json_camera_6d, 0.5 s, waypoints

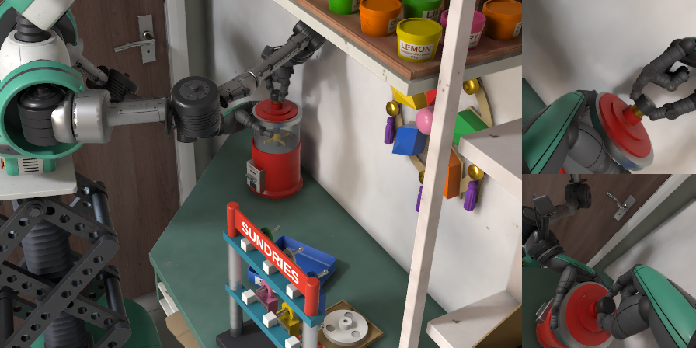R 38 -194 1822, 1 81 59, -56 -48 67, 12, tips 15 28 124, 15 66 125, 7 44 63, -10 43 56, -22 42 51. L 36 -130 1865, 96 27 -11, -25 55 -80, 96, tips 14 14 122, 21 -112 120, 4 -110 124, -13 -110 120, -28 -105 102. Base. Camera 1147, 0 -82 -57
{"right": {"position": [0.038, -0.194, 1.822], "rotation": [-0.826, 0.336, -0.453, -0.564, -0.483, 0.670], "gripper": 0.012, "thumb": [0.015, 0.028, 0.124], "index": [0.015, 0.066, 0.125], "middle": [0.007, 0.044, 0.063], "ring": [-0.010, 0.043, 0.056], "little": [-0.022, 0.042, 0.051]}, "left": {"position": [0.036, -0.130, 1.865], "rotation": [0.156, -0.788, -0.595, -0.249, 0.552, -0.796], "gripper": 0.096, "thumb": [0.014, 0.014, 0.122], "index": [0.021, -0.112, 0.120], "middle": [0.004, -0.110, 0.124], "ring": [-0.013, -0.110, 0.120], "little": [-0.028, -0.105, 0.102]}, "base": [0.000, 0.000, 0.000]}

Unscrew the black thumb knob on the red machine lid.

{"right": {"position": [0.038, -0.195, 1.821], "rotation": [-0.900, 0.260, -0.349, -0.435, -0.520, 0.735], "gripper": 0.015, "thumb": [0.015, 0.027, 0.124], "index": [0.015, 0.068, 0.125], "middle": [0.007, 0.045, 0.063], "ring": [-0.011, 0.043, 0.056], "little": [-0.022, 0.042, 0.051]}, "left": {"position": [0.035, -0.130, 1.865], "rotation": [0.156, -0.790, -0.593, -0.250, 0.550, -0.797], "gripper": 0.095, "thumb": [0.011, -0.015, 0.126], "index": [0.021, -0.102, 0.123], "middle": [0.005, -0.097, 0.126], "ring": [-0.012, -0.103, 0.122], "little": [-0.028, -0.102, 0.103]}, "base": [0.000, 0.000, 0.000]}
